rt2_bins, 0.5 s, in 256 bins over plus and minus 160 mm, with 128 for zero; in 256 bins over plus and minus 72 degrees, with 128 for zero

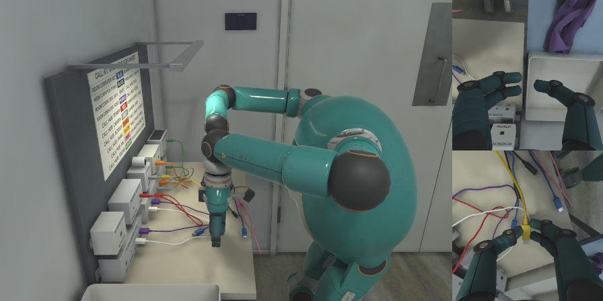R 388 41 127, 1 4 -100, -90 44 1, 8, tips 0 -15 145, 12 10 146, -12 10 146. L 377 335 183, 4 1 -100, 0 100 1, 17, tips 0 18 129, 12 -17 130, -12 -17 130. Base. Camera 339 1010 682, 2 -93 -38, -100 -2 -1

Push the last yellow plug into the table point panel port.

0 170 68 161 130 128 91 255 128 128 128 128 128 128 128 128 128 128 128 128 128 128 128 220 128 128 128 128 128 128 128 128 128 128 128 128
